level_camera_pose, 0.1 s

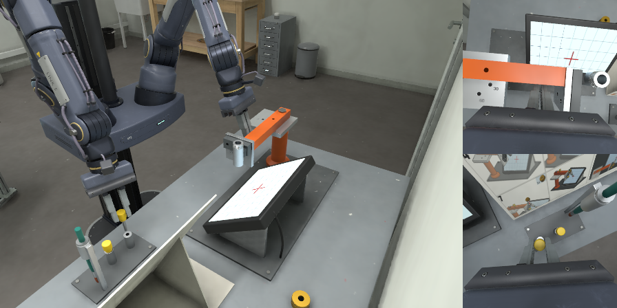R -276 567 569, 20 94 -29, -81 -1 -58, 20. L 41 484 813, 29 93 -20, -55 0 -83, 3. Base. Camera 690, -1 57 82, 100 1 0
R431642392520594471419499442020 L510621453529593480445500417003 B500500500

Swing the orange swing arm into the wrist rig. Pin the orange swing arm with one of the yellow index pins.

R433639394520594472420499440000 L509619455529594480444500417007
